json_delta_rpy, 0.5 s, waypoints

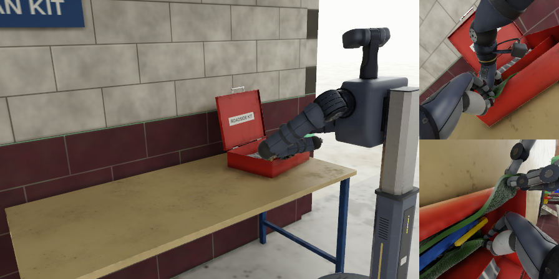R 616 49 44, 61 4 -79, -46 83 -32, 0, tips 16 35 125, 18 51 126, 6 45 63, -10 43 56, -22 42 51. L 477 41 105, 48 5 -88, -87 -9 -48, 0, tips 16 -45 122, 20 -58 125, 4 -56 124, -13 -53 122, -28 -54 109. Base. Camera -775 1375 697, 80 -54 -25, -56 -82 -4

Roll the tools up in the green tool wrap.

{"right": {"position": {"x": -5.1, "y": 0.7, "z": 20.1}, "rotation": {"roll": -2.3, "pitch": 4.7, "yaw": -1.7}, "thumb": {"thumb_x": 0.7, "thumb_y": 22.5, "thumb_z": -7.8}, "index": {"index_x": 2.3, "index_y": -20.3, "index_z": -8.9}, "middle": {"middle_x": 0.0, "middle_y": -0.3, "middle_z": 0.1}, "ring": {"ring_x": -0.1, "ring_y": 0.3, "ring_z": -0.1}, "little": {"little_x": 0.4, "little_y": 0.0, "little_z": -0.1}}, "left": {"position": {"x": -0.1, "y": 0.1, "z": 0.0}, "thumb": {"thumb_x": 0.7, "thumb_y": -9.2, "thumb_z": -3.8}, "index": {"index_x": -0.4, "index_y": 9.2, "index_z": -3.2}, "middle": {"middle_x": 0.4, "middle_y": 2.1, "middle_z": -1.2}, "ring": {"ring_x": 0.0, "ring_y": -0.6, "ring_z": 0.0}, "little": {"little_x": 0.0, "little_y": -0.4, "little_z": 0.0}}}
